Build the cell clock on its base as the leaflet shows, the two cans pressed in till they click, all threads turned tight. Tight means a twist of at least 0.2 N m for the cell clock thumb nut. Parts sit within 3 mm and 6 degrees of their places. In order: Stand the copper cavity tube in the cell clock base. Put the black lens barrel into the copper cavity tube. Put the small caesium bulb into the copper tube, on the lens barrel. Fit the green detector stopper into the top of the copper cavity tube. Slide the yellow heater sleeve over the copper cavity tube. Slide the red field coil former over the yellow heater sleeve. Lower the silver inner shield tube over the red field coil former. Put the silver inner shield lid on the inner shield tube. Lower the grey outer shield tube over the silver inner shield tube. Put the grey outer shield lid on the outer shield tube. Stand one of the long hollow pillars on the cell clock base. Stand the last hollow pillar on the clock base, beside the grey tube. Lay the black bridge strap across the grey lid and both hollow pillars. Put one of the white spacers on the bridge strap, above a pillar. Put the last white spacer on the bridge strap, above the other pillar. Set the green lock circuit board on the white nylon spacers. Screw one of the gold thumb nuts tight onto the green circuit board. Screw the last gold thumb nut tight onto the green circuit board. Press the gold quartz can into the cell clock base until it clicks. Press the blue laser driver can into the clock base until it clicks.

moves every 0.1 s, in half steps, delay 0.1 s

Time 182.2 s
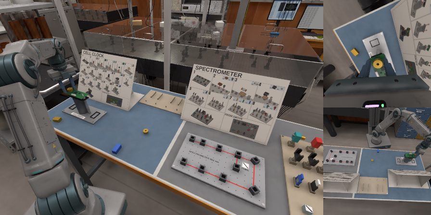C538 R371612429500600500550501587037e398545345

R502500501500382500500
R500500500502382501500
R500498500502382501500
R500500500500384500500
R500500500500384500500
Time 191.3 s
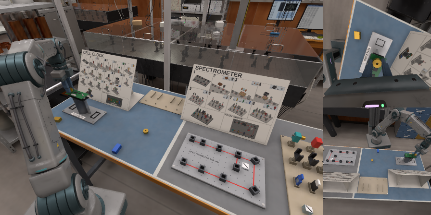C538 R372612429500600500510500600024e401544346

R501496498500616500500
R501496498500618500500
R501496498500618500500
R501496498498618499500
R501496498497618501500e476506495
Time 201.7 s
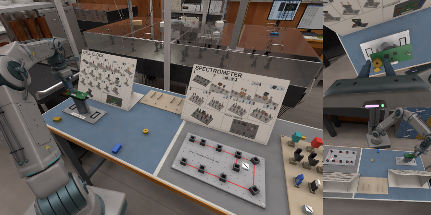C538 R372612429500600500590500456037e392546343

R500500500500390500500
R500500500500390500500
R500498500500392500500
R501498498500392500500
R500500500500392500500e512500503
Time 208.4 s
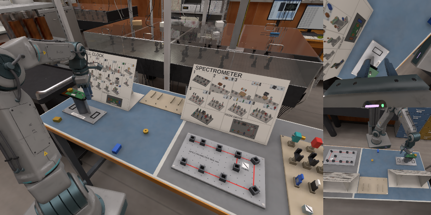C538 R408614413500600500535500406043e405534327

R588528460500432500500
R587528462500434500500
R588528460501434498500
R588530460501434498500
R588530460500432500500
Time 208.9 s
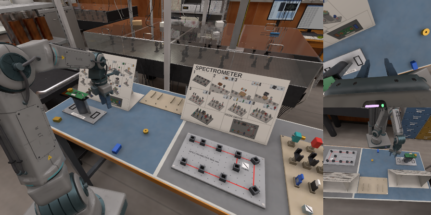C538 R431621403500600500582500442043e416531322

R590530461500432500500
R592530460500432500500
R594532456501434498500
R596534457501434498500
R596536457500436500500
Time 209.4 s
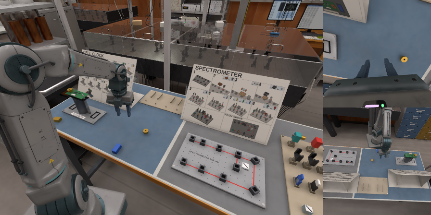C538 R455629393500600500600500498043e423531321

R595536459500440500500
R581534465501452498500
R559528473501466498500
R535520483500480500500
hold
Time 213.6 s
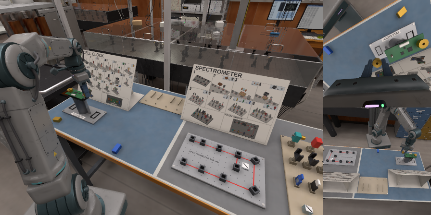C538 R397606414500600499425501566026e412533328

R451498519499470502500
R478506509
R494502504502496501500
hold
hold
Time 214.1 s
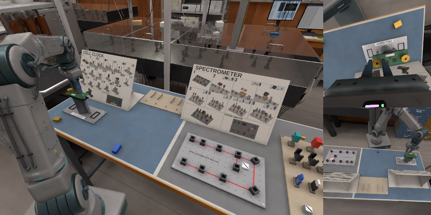C538 R390606416500600500416500555026e410535331

R500500500
hold
R504502506
R510504516
R513510519
R509516513
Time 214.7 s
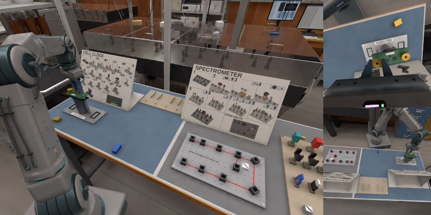C538 R392607418500600500417500555026e410535332

R505520504
R502522501
R502518501
hold
hold
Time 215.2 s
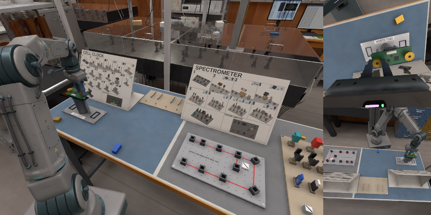C538 R393611419500600500417500555026e410536334

R500502500500512500500
R500502500500528500500
R500504500500560500500
R500504500500590500500
R500504500498608499500
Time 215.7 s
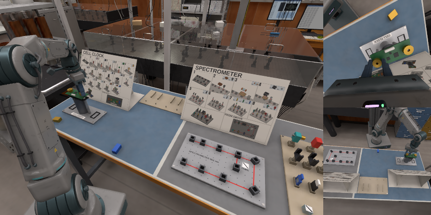C538 R393611419500600500436500577026e409536334

R500504500498612499500e480502499
R500504500500612500500
R500504500500610500500
R500504500498610499500
R500504500498612499500
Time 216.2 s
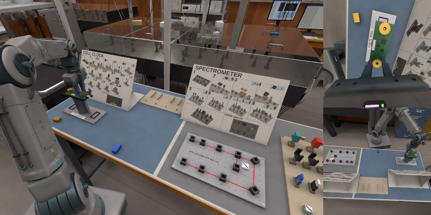C538 R393611419500600500526500597026e406536333

R500504500498612499500e479506499
R500504500499612502500
R500504500500612500500
R500504500498612499500
R500504500497612501500e475506501
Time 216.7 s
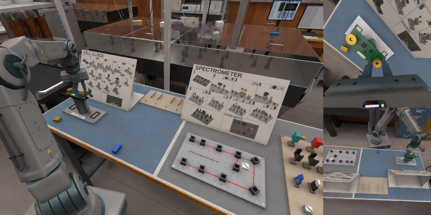C538 R393611419500600500597500523026e401537333

R500504500497612501500
R500504500500610500500
R500504500500610500500
R500504500498612499500
R500504500498612499500e469512501
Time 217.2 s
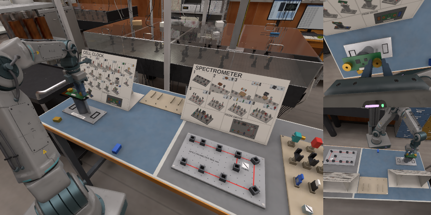C538 R393611419500600500580500441026e396538332

R500504500498612499500
R500504500498612499500
R500504500498612499500
R500504500498612499500e463516502
R500504500498612499500
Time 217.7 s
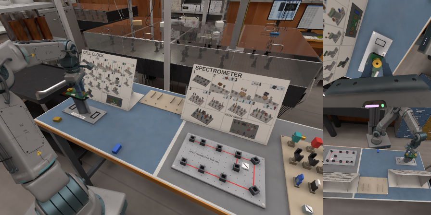C538 R393612419500600500496500400026e389541332

R500504500498610499500
R500504500498610499500
R500504500498604499500e458526504
R500504500498570499500
hold
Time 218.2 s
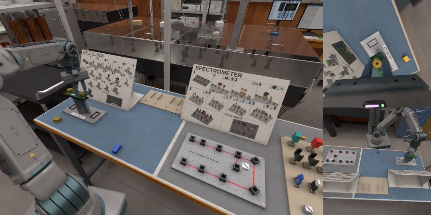C538 R393612419500600500416500446026e379547333

hold
hold
R500500500500500500500
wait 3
R500502500500488500511
R500504500500472500500
R500504500500438500500
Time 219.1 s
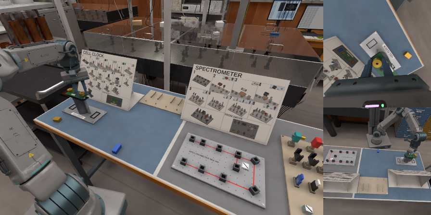C538 R393612419500600500418500443037e379546333

R500502500500404500500
R500498500502386501500
R500498500501382503500
R501500498500382500500e533484500
R502500501500382500500
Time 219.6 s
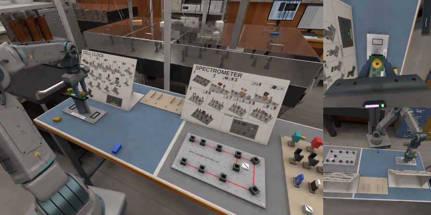C538 R392612419500600500490499400037e389541332

R500500500502384501500
R500498500502384501500
R501500498502382501500
R500500500500382500500e521494501
R500500500500382500500
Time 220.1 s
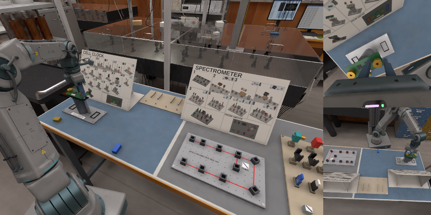C538 R392612419500600500574500433037e395539332

R500498500500382500500
R501498498500382500500
R502500501500384500500
R500500500502384501500
R500500500501382503500e515498501
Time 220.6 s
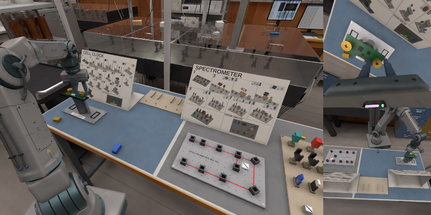C538 R392612419500600499595500530037e401537333

R501500498500382500500
R498500499500382500500
R500500500500382500500
R502498501502382501500
R500500500502382501500
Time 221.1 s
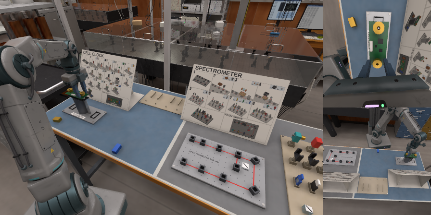C538 R392612419500600499523501597037e405537333

R500500500500384500500
R503500499500384500500
R500500500500382500500e508498502
R500500500502382501500
R500500500500390500500
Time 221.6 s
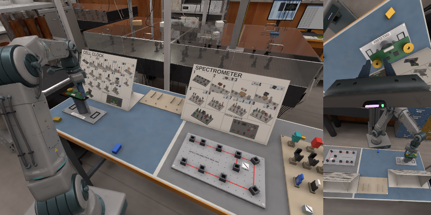C538 R392612419500600499421500562037e410536334

R502500501500428500500
hold
hold
hold
R500500500500500500500
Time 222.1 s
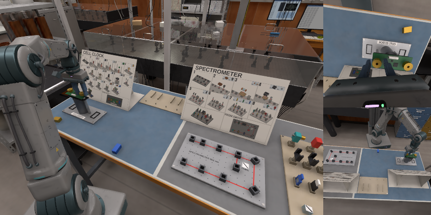C538 R392612419500600500403500524037e411536334

hold
R500498500500506500479
R500496500500518500500
R500496500500544500500
R500496500500580500500
R500496500500608500500
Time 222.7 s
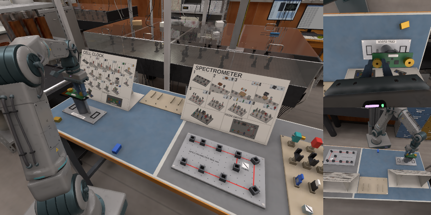C538 R393612419500600500414500552026e410536334

R500496500500618500500e482502496
R500496500500618500500
R500496500500618500500
R500496500500618500500
R500496500498618499500
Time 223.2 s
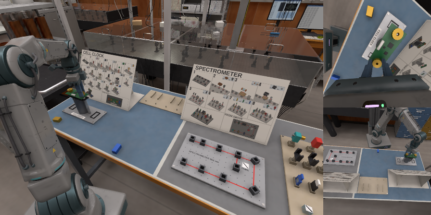C538 R393612419500600500501500600026e407537333

R500496500498618499500e481502498
R500496500500618500500
R500496500500618500500
R500498500500616500500
R500498500500618500500e477506498
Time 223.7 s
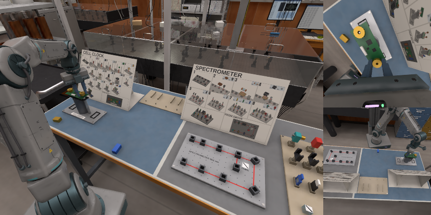C538 R393612419500600500581500559026e403537333

R500498500498618499500
R500498500498618499500
R500498500500618500500
R500498500500618500500
R500498500500618500500e471508500
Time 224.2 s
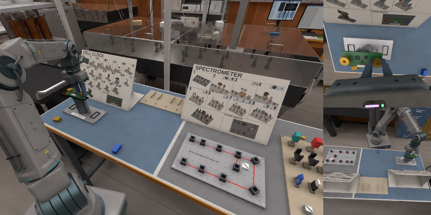C538 R393612419500600500592500460026e398538332

R500498500500618500500
R500498500498618499500
R500498500498616499500
R500498500498616499500e464514501
R500498500498618499500
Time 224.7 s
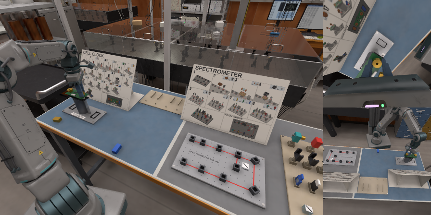C538 R393612419500600500513500401026e391540332

R500498500498618499500
R500498500498618499500
R500498500498618499500e456526503
R500498500498594499500
R500498500498548499500
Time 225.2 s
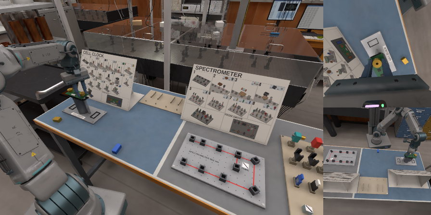C538 R393612419499600500421499438026e381545332

R500498500500514500500
hold
hold
R500498500500488500511
R500498500500470500500
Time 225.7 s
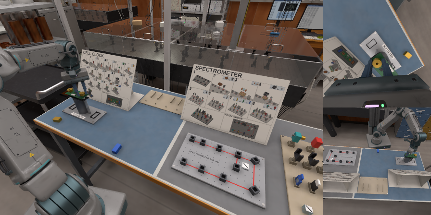C538 R393612419500600500416500446030e379547333

R500498500500436500500
R500500500502404501500
R501500498502386501500
R501500498502382501500
R502500501500382500500
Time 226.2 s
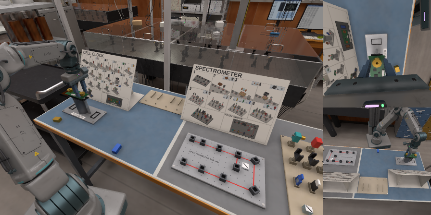C538 R392612419500600500480500402037e388542332

R502500501500382500500e528488502
R500500500500384500500
R501498498502384501500
R500500500502382501500
R500498500502382501500
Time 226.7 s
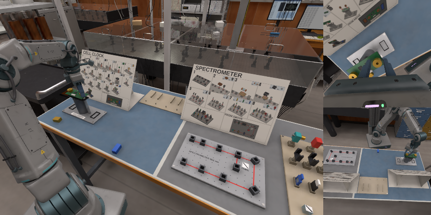C538 R393612419500600500574500433037e395539332

R500500500500382500500
R500498500500382500500e518496504
R500500500500382500500
R498500499500382500500
R503500499500384500500
